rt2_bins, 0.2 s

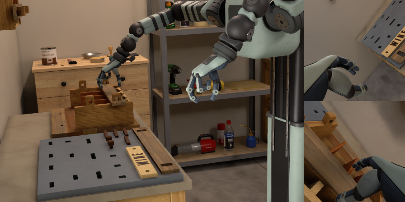R 460 -539 156, 0 -1 -100, 99 -15 0, 70, tips 13 -3 104, 19 80 106, 5 80 105, -8 36 50. L 473 346 270, 0 0 -100, -98 19 0, 35, tips 13 -16 104, 20 -63 105, 5 -63 105, -8 -34 55. Base. Camera 1040 1363 540, -37 -90 -23, -92 39 -5

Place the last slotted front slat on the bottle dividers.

0 129 157 142 128 128 128 26 128 128 128 129 128 128 128 128 128 128 127 131 128 128 128 128 128 128 146 128 128 128 128 128 128 128 128 128 128 128 128 128 128 128
